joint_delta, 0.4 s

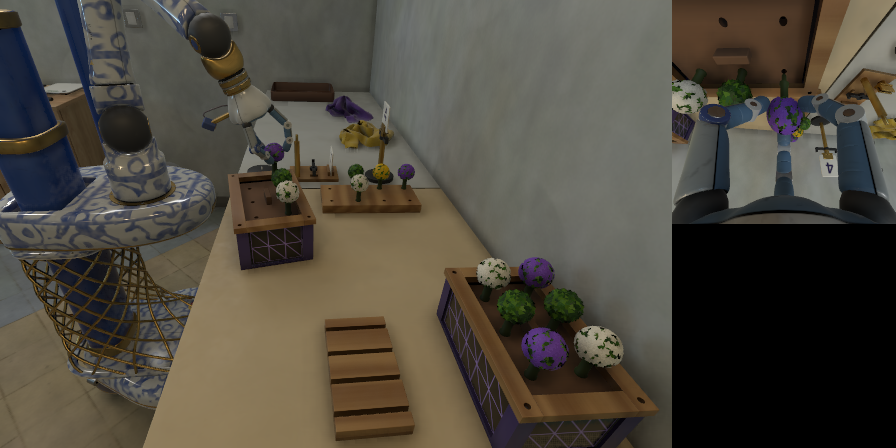R joints 70 -10 37 125 30 48 -121, 418 -124 974, 40 8 -91, 28 94 20, 39, tips 0 -27 146, 23 13 146, -25 14 146. Torso joints 423. Base. Camera 473 -893 1269, 10 84 -54, 99 -10 4

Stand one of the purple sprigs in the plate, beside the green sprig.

R499503502504498493502485t500505498i493497498m508495497 B500500500
